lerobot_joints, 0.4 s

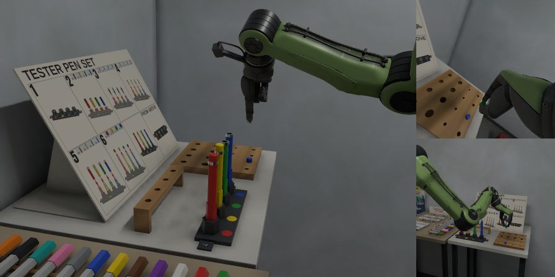R joints 12 39 101 -103 74, 462 -478 989, 0 -5 -100, 18 -98 5, 2, tips 15 34 124, 16 59 126, 6 44 64, -10 42 57. Torso joints 812. Camera 269 366 1208, 31 -90 -31, -94 -34 3
{"j1.pos": 11.8, "j2.pos": 39.1, "j3.pos": 100.8, "j4.pos": -103.5, "j5.pos": 74.4, "grip.pos": 2, "thumb_x.pos": 14.8, "thumb_y.pos": 34.3, "thumb_z.pos": 124.3, "index_x.pos": 15.7, "index_y.pos": 58.5, "index_z.pos": 125.8, "middle_x.pos": 6.5, "middle_y.pos": 44.3, "middle_z.pos": 64.4, "ring_x.pos": -9.7, "ring_y.pos": 41.8, "ring_z.pos": 57.2, "t1.pos": 811.8}

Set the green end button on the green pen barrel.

{"j1.pos": 8.3, "j2.pos": 35.2, "j3.pos": 114.3, "j4.pos": -104.3, "j5.pos": 63.3, "grip.pos": 0, "thumb_x.pos": 15.6, "thumb_y.pos": 41.3, "thumb_z.pos": 122.4, "index_x.pos": 16.4, "index_y.pos": 51.7, "index_z.pos": 123.6, "middle_x.pos": 6.4, "middle_y.pos": 44.2, "middle_z.pos": 64.2, "ring_x.pos": -9.7, "ring_y.pos": 41.0, "ring_z.pos": 57.9, "t1.pos": 811.8}
